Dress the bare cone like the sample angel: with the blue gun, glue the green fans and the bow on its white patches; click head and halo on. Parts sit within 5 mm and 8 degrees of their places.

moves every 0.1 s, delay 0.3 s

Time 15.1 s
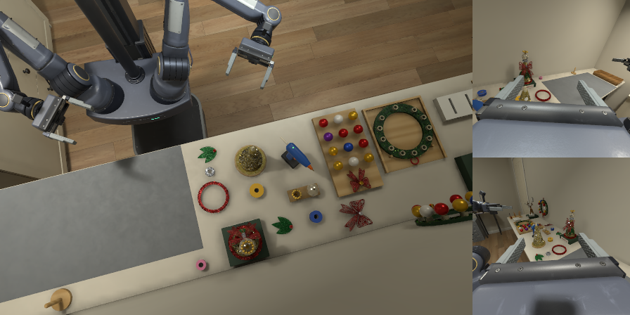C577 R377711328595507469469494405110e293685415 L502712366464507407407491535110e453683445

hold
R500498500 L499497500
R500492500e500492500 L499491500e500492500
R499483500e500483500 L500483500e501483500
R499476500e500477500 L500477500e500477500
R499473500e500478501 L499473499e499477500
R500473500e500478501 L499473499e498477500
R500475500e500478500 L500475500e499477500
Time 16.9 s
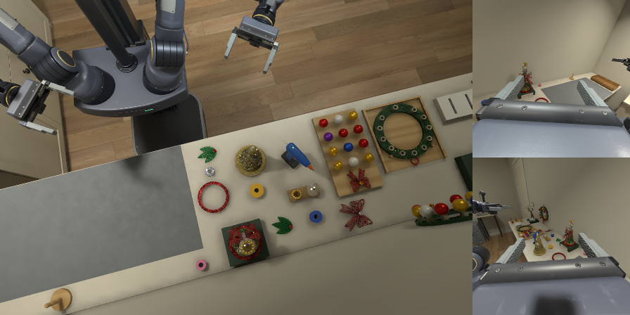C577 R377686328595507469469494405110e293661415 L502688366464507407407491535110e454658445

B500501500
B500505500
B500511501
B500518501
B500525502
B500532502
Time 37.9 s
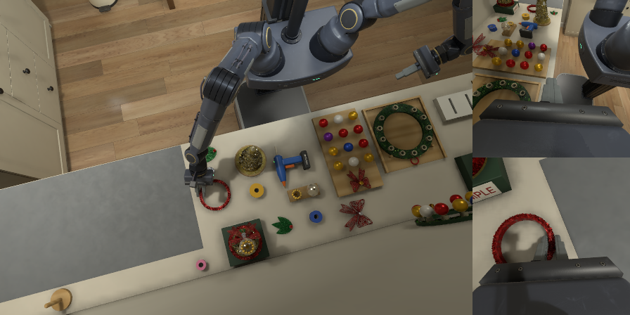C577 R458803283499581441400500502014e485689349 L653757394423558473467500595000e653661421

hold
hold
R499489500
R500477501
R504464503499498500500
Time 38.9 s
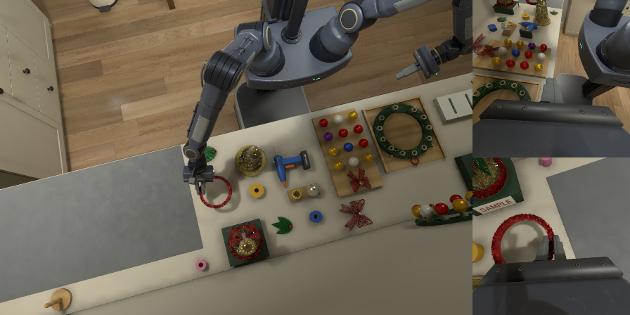C577 R460787284502580441400501498009e486679356 L653757394423558473467500595000e653661421

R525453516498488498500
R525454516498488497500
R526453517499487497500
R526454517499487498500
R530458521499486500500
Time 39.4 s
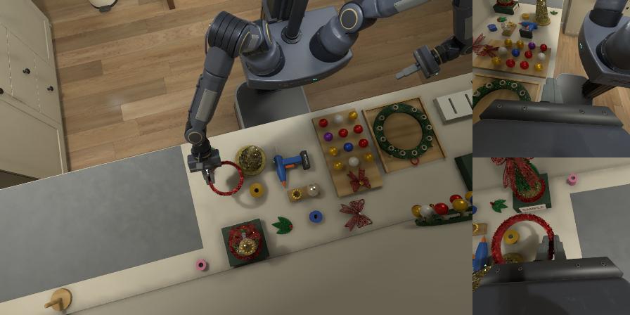C577 R473763292516578440403503477009e491662372 L653757394423558473467500595000e653661421

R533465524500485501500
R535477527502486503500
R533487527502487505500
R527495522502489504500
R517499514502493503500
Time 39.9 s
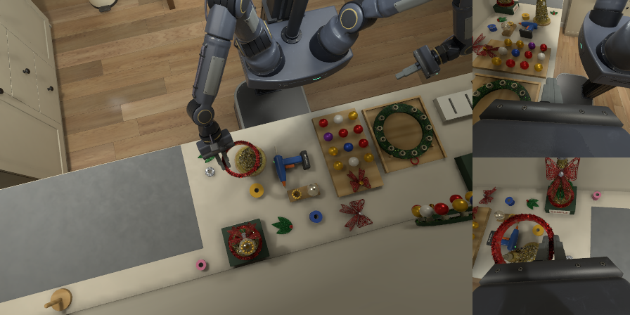C577 R488742302531578445411504454009e491652393 L653757394423558473467500595000e653661421

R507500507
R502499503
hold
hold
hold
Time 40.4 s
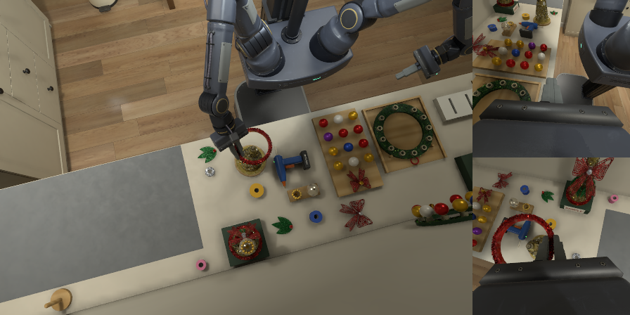C577 R499740310533581452418500443009e488650403 L653757394423558473467500595000e653661421

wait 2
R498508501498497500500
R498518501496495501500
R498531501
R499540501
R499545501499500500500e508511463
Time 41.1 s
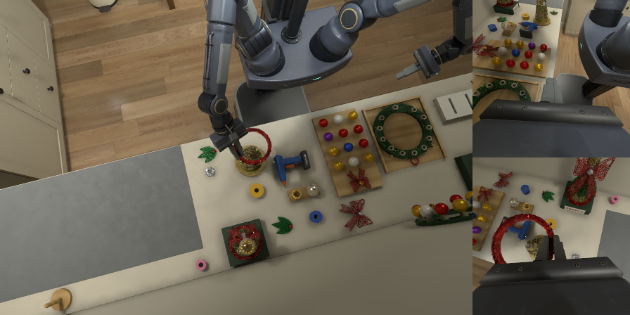C577 R498742310534581452419499441009e489650402 L653757394423558473467500595000e653661421

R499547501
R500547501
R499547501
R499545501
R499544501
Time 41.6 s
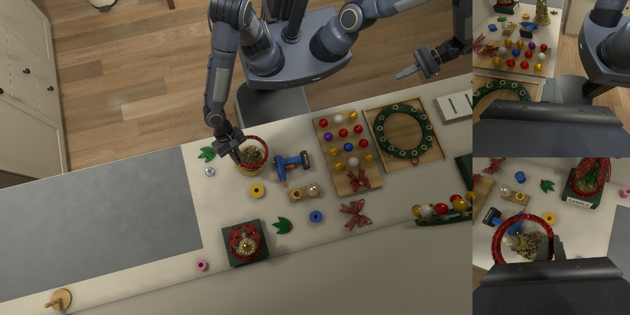C577 R498764310535580450420497440009e492654386 L653757394423558473467500595000e652661421

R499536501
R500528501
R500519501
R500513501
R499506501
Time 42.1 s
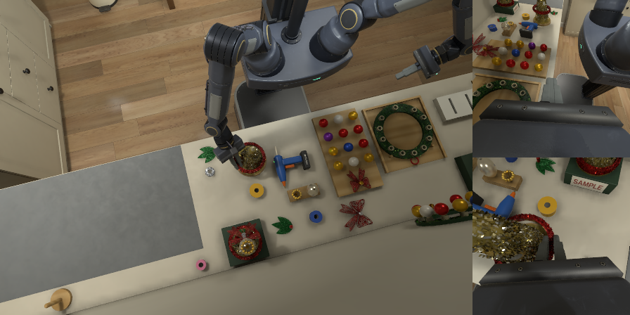C577 R498787310535580450420497440009e488666368 L653757394423558473467500595000e652661421

hold
R500500501
hold
hold
R500499501500500500507
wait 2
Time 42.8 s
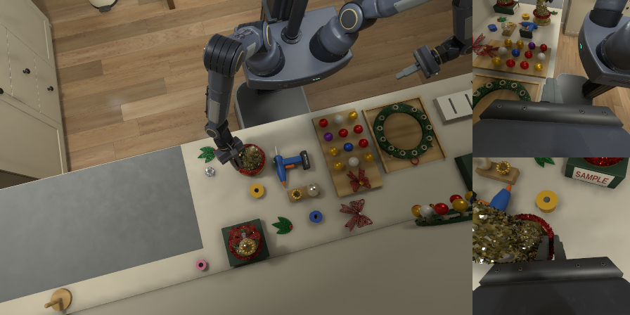C577 R498792310535580450420497440009e487671363 L653757394423558473467500595000e652661421

hold
hold
hold
hold
hold
R495490504 L492494498499501496540
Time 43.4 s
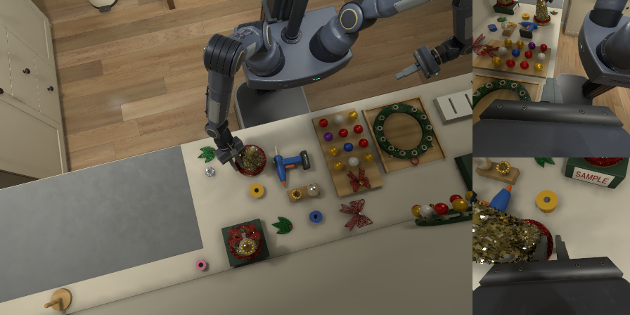C577 R498792310535580450420497440016e487671363 L653757394423558473467500595000e652661421

R489481507500500499519 L484488494498501492540
R481474512502503498500 L475480490497502487540
R478475514504506497500 L470476486496502483540
R480484513506510495500 L467473484495503481539
R484497511507513493500 L468474484495503481500
R486504510508515492500 L468476482496503481500
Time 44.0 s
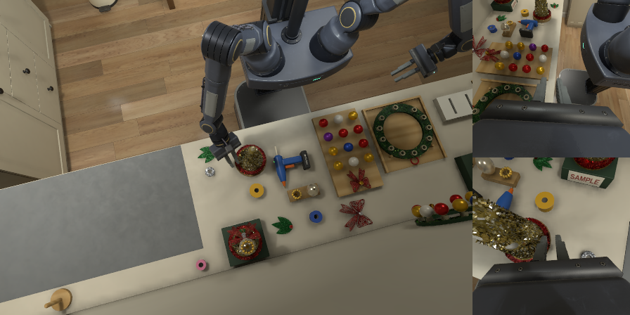C577 R493784313535580451419499442020e486666369 L645752390431567473470507595026e645655430

R486505510508516493500 L466477481496502481500
R487503511508516494500 L464479480496502481500
R488502512507517496500 L464481479497502481500
R489501513506518499500 L462484475498502480500
R489501513505518501500 L460488473499501480500
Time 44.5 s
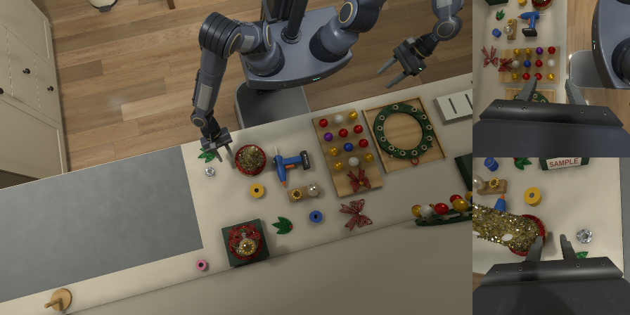C577 R484783319533582453408516465035e485664373 L628739381456585470481524595058e635652463

R490500512504518503500e507492509 L459493471500501481500
R492499512504518505500e508491510 L457498469500500482500
R493498512504517507500 L458504468501499484500
R492498513504517507500 L458509468502499486500
R493499514504517506500 L461515468503498488500
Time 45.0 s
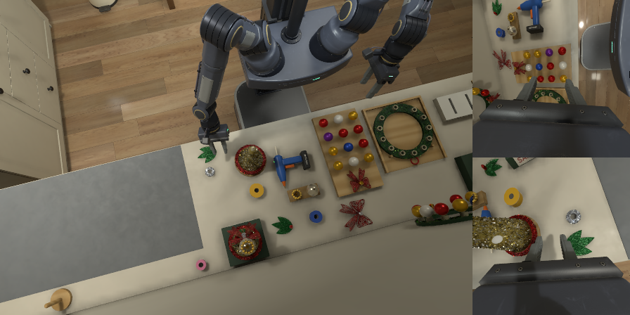C577 R479784325517587453402518498035e486661376 L607733367488594469494530595058e637652458

R493499515503517506500 L463520468504497489500
R494498514503516506500 L465525468505496490500
R495498512503515506500 L467529469505496492500
R496498509502511504500 L469532471506496494500
R497498506501507503500 L470535471506495496500
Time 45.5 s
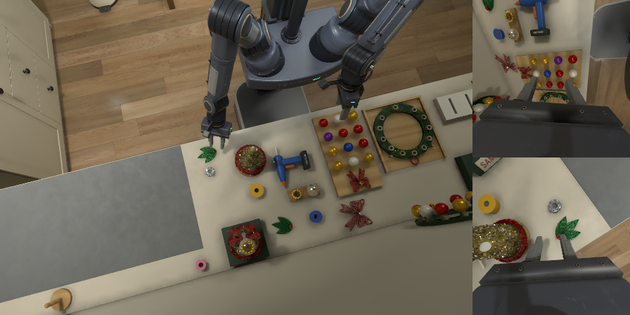C577 R475783332493590457404506529035e492657380 L586741349512596475498525597058e628651421

L472537472506495497500
R500499502 L473540472507495497500
L476541473507494498500
L477542474507494499500
L479541476506494500500
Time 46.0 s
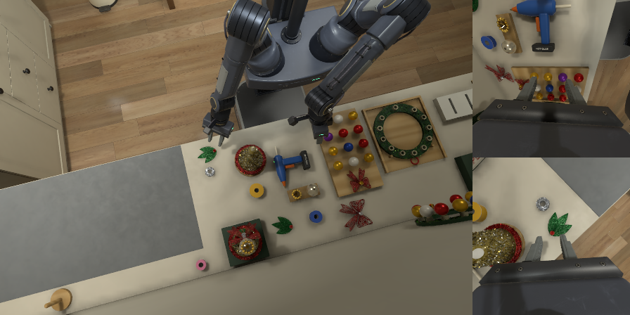C577 R473783334482591462409500542035e503656378 L570759333523597488492514599058e607663392

L482535479505495501500
L487526485504496501500
L492517491503498500500
L497507496
hold
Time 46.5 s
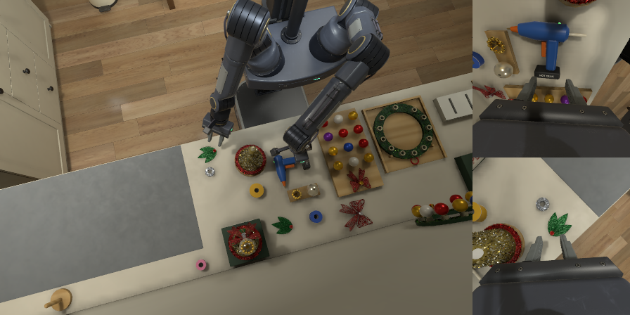C577 R473783335482591462409500542035e503656378 L558779320525597503481502598058e591686373

hold
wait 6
L501499502
L502499502
R501499502
hold
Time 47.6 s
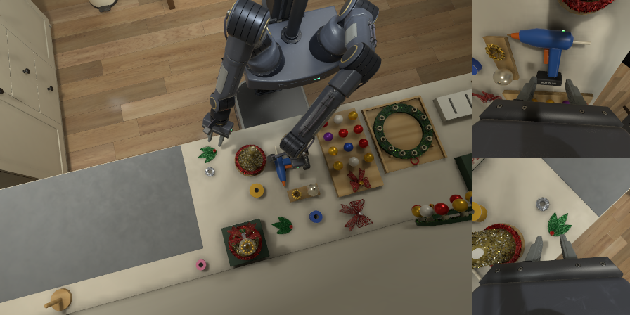C577 R473783335482591462409500542035e503656378 L557782318525597505480501598058e588692370

hold
R501499501 L497507500
L493516498
L489525498500500501500
L489527497
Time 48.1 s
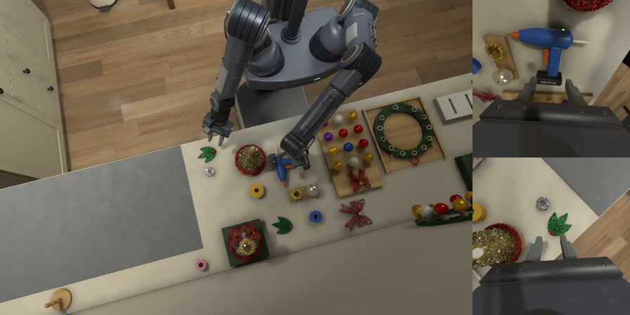C577 R473783335482591462409500542035e503656378 L557782319525597504480501598058e588692370

L492525499
L497521500500500500500
L501518501
L504517501
L504514501
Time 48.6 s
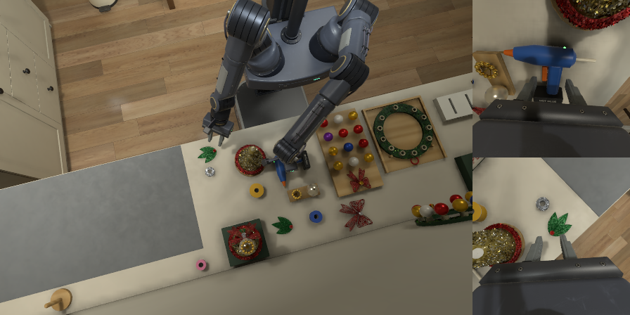C577 R473783335482591462409500542035e503656378 L552795317525597505480500598058e583701368

R501499501 L504511502
L502506502
hold
hold
L501499501500500500497
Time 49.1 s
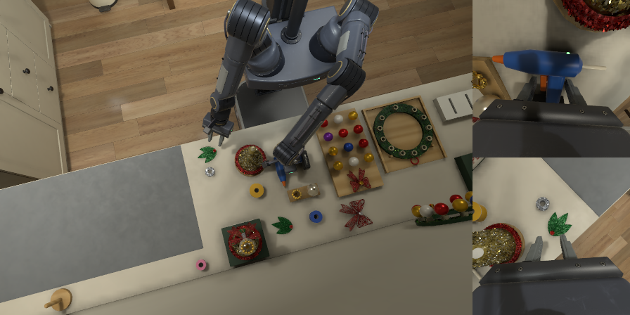C577 R473783335482591462409500542035e503656378 L553803317525597505480500598058e582706366

hold
L501499501
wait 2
L500499501500500500497
hold
L501499501500500500497
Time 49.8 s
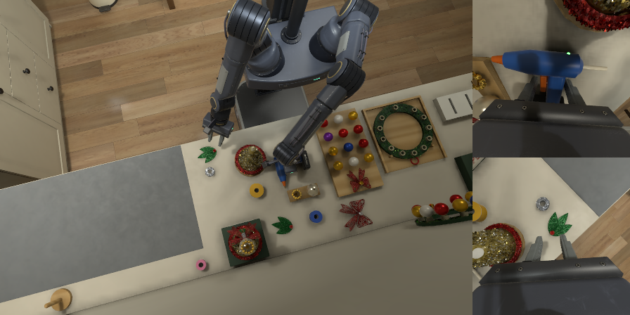C577 R473783335482591462409500542035e503656378 L553803317525597505480500598055e582706366

hold
L501499501499500500497
hold
L500499502500500501497
hold
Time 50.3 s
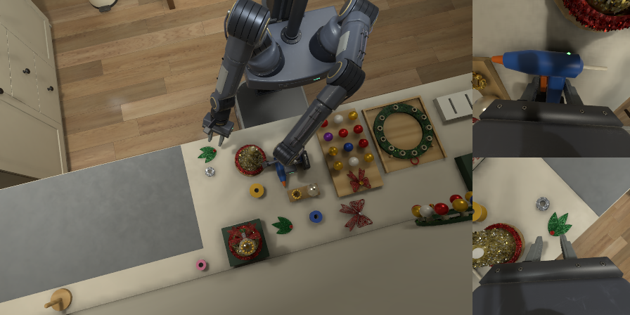C577 R473783335482591462409500542035e503656378 L553803317525597505480500598046e582706366

L501499501500500500497
hold
hold
hold
hold
R500509499500501500500
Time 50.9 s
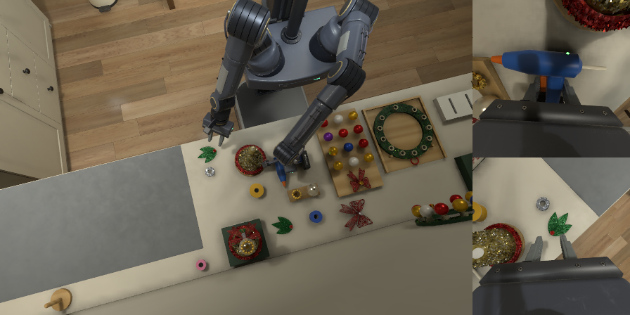C577 R473783335482591462409500542035e503656378 L553803317524597505480500598042e582706366

R498519496
R497527495
R497527494
R498526495
R498524495500500500494
R498519496
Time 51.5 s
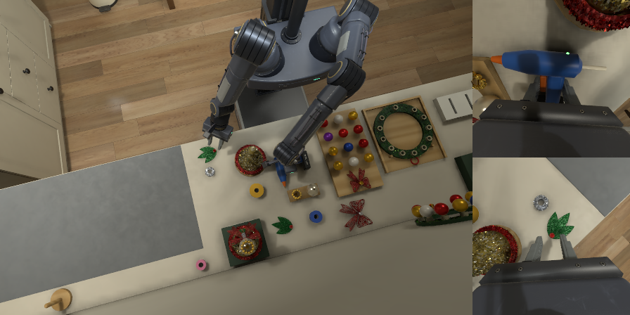C577 R472791333482591462410500543035e508663367 L553803317525597505480500598042e582706366

R498514497
R500507499
R500502501500500500494
hold
R500499501500500500494
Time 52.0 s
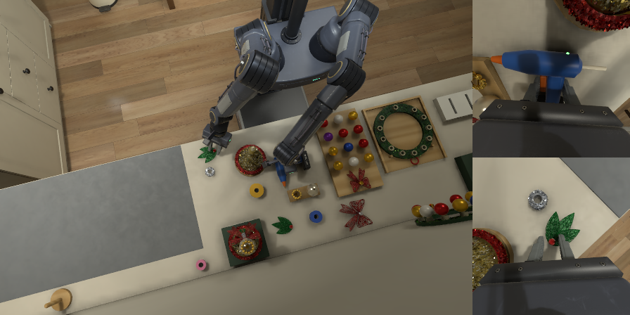C577 R471802330482591462410500543029e511675354 L553803317525597505480500598042e582706366

R501499501
R501499501500500500494
hold
R501499501499500501496
hold
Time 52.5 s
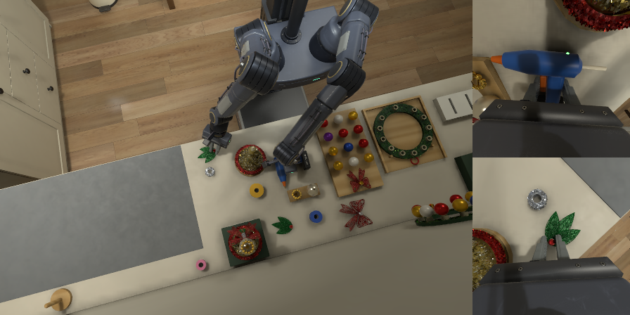C577 R471802330482591462410500543013e511676353 L553803317525597505480500598042e582706366

R501499501500500500496
R500499501500500500504
R500499501500500500500
hold
L502495502
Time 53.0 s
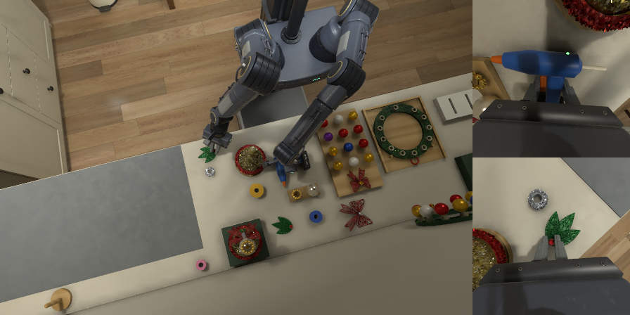C577 R471802330482591462410500543013e512677353 L553803317525597505480500598042e582706366

L504487502e507493500
L505478502
L506474502
L505475502
L505480502
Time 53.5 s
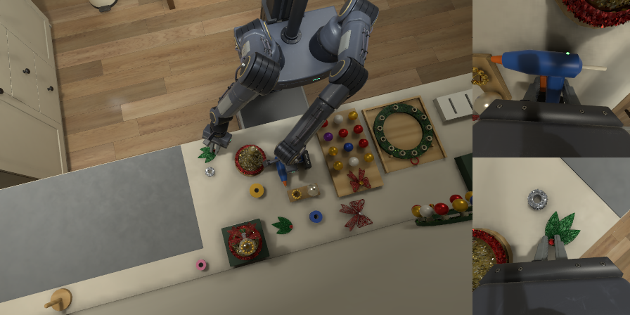C577 R471802330482591462410500543013e512676353 L554800317524597505480500598042e583704366

L503487503
hold
hold
L501499501
hold
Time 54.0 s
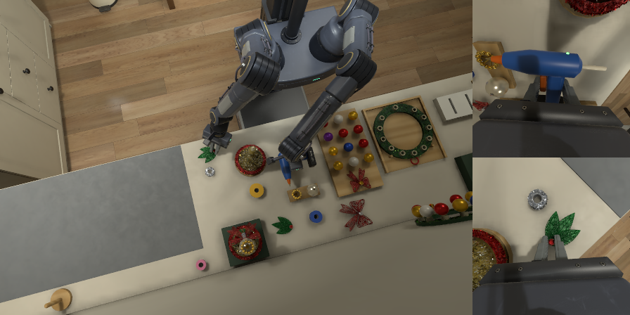C577 R471802330482591462410500543013e512676353 L556791318524597505480500598042e586697368

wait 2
L509494505498500502500
L520489509497500505500
L533483514495501508500
L541480519493502509500e551458518
L545477522492502510500
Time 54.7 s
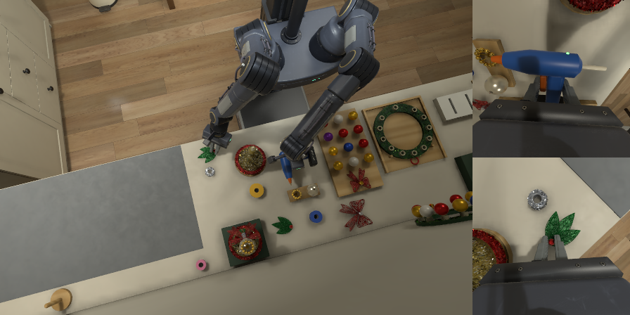C577 R471802330482591462410500543013e512676353 L559790319523597503480501598042e588695369

L546476522492502511500
L546477522492502511500
L545477522493502511500
L547477522493502511500
L546477522493502511500
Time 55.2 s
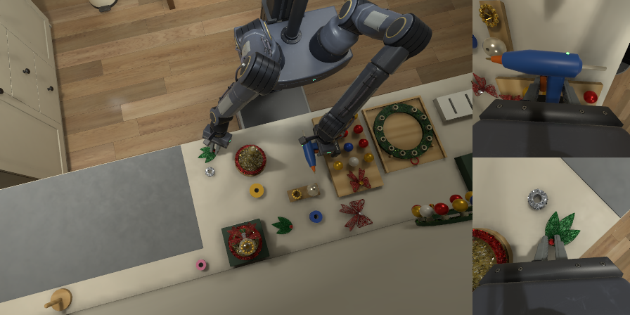C577 R471802330482591462410500543013e512677353 L580779328505599490483511598042e613674380

L544478524493501512500
L543478526494501513500e547492553
L542479528495500513500e542496555
L543479531496500513500
L541481533497500514500e519495555
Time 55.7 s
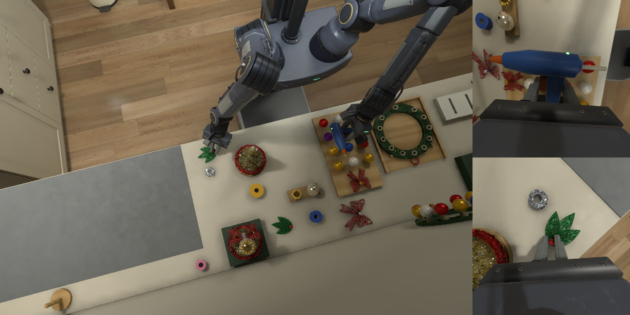C577 R471802330482591462410500543013e511677353 L603768340483596477482520596042e640662404

L541481536497499515500e509494552
L539482537498498516500e502495545
L538483539499498517500e496495537
L535484541500498518500
L534484543500498518500
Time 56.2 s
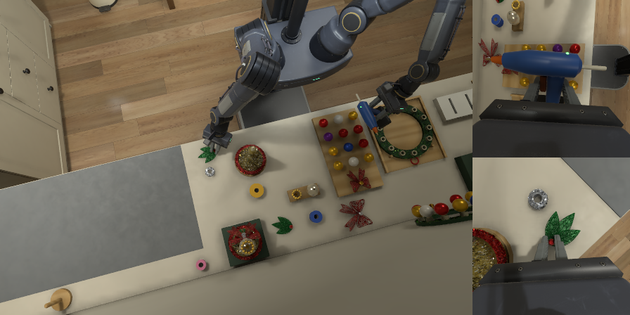C577 R471802330482591462410500543013e512677353 L625758356461587470476521595042e654659432

L532485544501498518500
L530487545502497518500
L529488545503497518500
L525490541503498517500
L518493531503499513500
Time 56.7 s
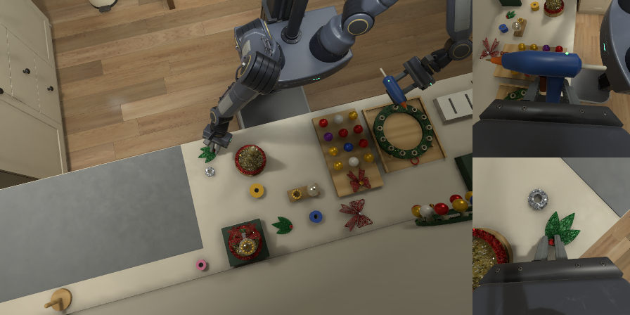C577 R471802330482591462410500543013e512677353 L643750377437571468467512593042e650656446

L511496521503499508500
L505498511
hold
hold
hold
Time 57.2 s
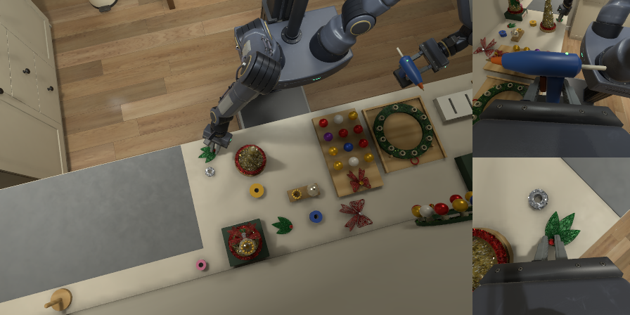C577 R471802330482591462410500543013e512677353 L653747393424557468461500592042e654659449

hold
hold
L499499501
L498499501
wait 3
R499488501
R500476501
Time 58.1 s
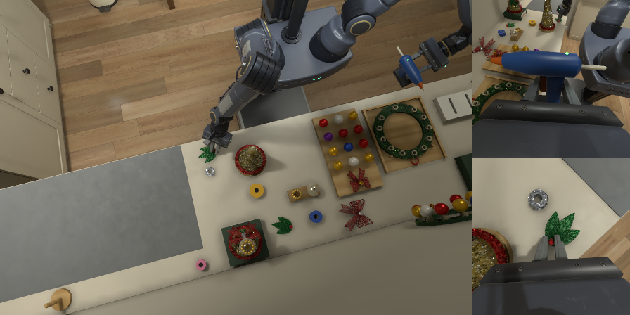C577 R471802330482591462410500543013e512677353 L653747393424557468461500592042e654659449

R501464502502497502500
R503460503504492504500
R504464502505488506500
R505472502506485508500
R505479502507484508500
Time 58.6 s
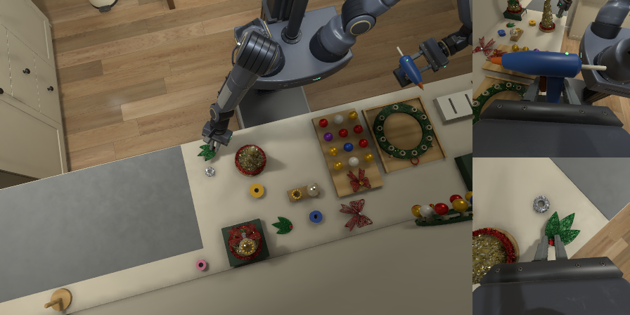C577 R472792330481591463408497540013e508667362 L653747393424557468462500592042e654659449

R505479503508484508500
R503480503507485508500e480491527
R504481503507484509500
R505482503507484509500
R505481503507484509500
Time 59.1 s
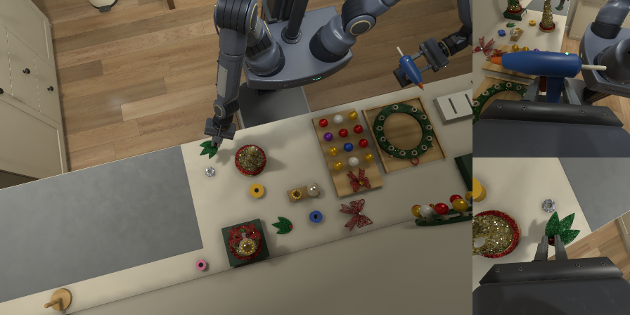C577 R474778331478592469403481513013e495655383 L653747393424557468462500592042e655659449

R504482503507484508500
R504483502508484508500
R503483502508484508500
R503483502507484508500
R503483503507484508500
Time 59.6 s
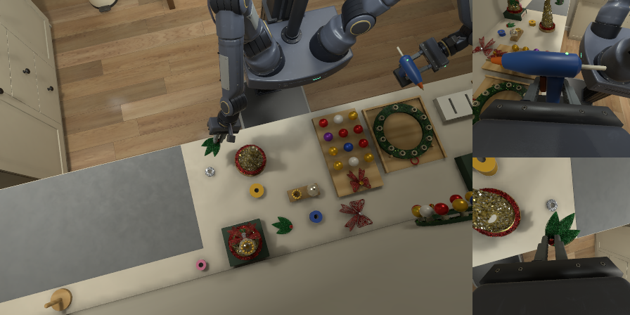C577 R477768332472592473408466481013e491652394 L653747393424557468462500592042e655659449

R503483503507484509500
R504484502507484509500
R503484502507485508500
R503483502507484508500
R503483502507484508500
